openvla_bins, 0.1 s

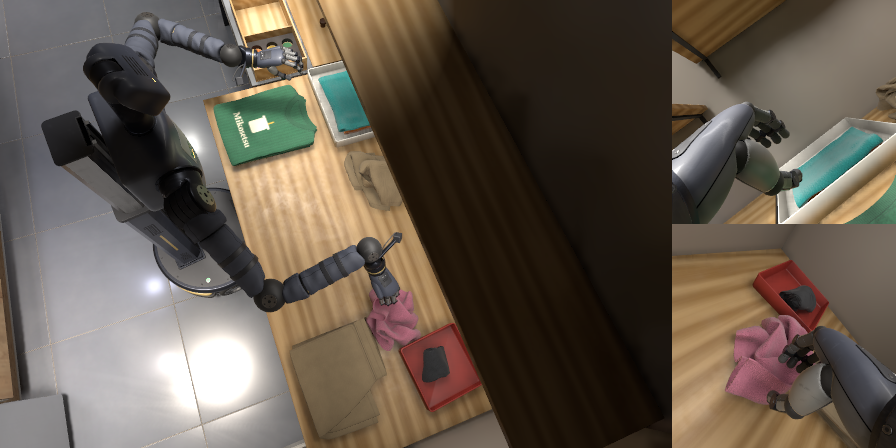R 158 208 1292, -6 33 94, 61 76 -22, 41, tips 15 20 124, 21 76 125, 4 76 125, -13 76 122, -27 78 109. L -151 -539 1418, 65 23 72, -76 23 61, 45, tips 15 -17 125, 21 -77 125, 4 -77 125, -13 -78 122, -28 -80 109. Base. Camera 2136, 7 -31 -95

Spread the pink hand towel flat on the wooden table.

130 132 131 133 126 137 71 128 137 126 128 124 127 128 125 128 128 127 128 128 127 128 128 128 128 128 128 128 121 128 128 128 128 128 128 128 128 128 128 128 128 128 128 128 128 128 128
